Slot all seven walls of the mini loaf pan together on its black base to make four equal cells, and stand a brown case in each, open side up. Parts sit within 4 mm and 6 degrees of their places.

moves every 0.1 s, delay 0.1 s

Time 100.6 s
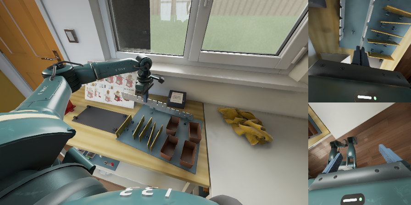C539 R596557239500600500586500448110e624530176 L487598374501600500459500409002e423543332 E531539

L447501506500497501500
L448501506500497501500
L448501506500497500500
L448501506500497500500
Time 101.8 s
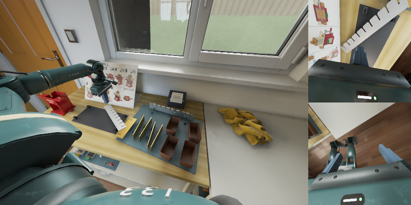C539 R596557239500600500585500448110e624530176 L430605381500600500469500405000e396543313 E531539

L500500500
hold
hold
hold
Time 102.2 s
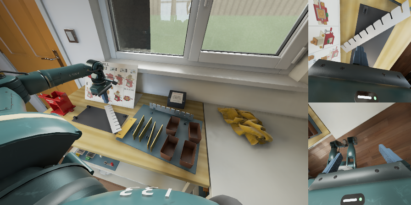C539 R596557239500600500586500448110e624530176 L430605381500600500469500405000e396543313 E531539

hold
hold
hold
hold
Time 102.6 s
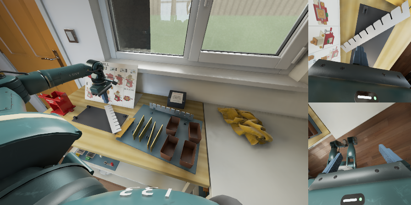C539 R596557239500600500586500448110e624530176 L430605381500600500469500405000e396543313 E531539

hold
L501500499500503499540
L502501497499507499540
L503501495499511499540
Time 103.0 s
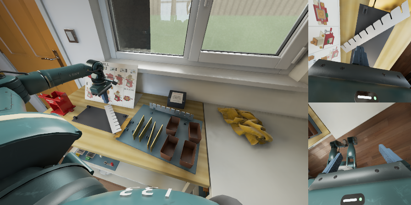C539 R596557239500600500586500448110e624530176 L430605380500600500467500406004e396543313 E531539

L504501494498515499540
L504501493498517499535
L505501493498518499500
L504502493498518498500
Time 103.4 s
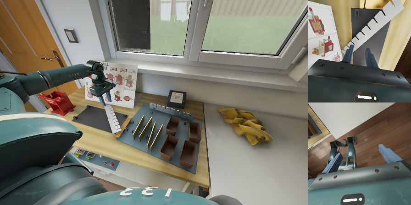C539 R596557239500600500586500448110e624530176 L432605378502600498449499414040e395543313 E531539

L504503492498518499500
L504504492498518499500
L504505492497518499500
L504507493497517499500
